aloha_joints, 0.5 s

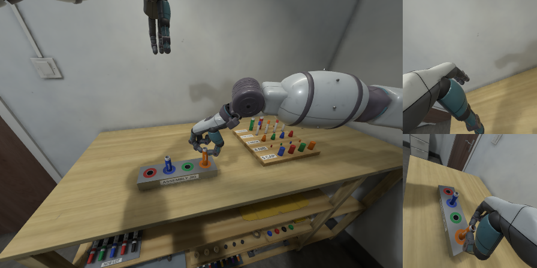R joints -37 108 80 130 83 -58 27, 619 -217 935, -1 0 -100, 81 58 -1, 7, tips 25 37 133, 27 74 135, 9 55 81. L joints 148 6 -71 69 70 -100 58, 819 -144 1276, 0 0 -100, -100 0 0, 119, tips 22 14 152, 30 -130 154, 6 -130 154. Torso joints 288. Base. Camera 258 -37 1261, 78 -35 -52, -41 -91 0
[2.584, 0.109, -1.234, 1.198, 1.216, -1.753, 1.013, 1.00, 0.022, 0.014, 0.152, 0.030, -0.130, 0.154, 0.006, -0.130, 0.154, -0.642, 1.887, 1.389, 2.269, 1.445, -1.008, 0.464, 0.06, 0.025, 0.037, 0.133, 0.027, 0.074, 0.135, 0.009, 0.055, 0.081, 0.288, 0.000, 0.000, 0.000]

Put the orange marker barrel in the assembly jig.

[2.584, 0.109, -1.234, 1.197, 1.216, -1.753, 1.013, 1.00, 0.022, 0.014, 0.152, 0.030, -0.130, 0.154, 0.006, -0.130, 0.154, -0.656, 1.884, 1.368, 2.274, 1.416, -0.985, 0.472, 0.00, 0.026, 0.040, 0.132, 0.028, 0.070, 0.134, 0.009, 0.055, 0.080, 0.288, 0.000, 0.000, 0.000]
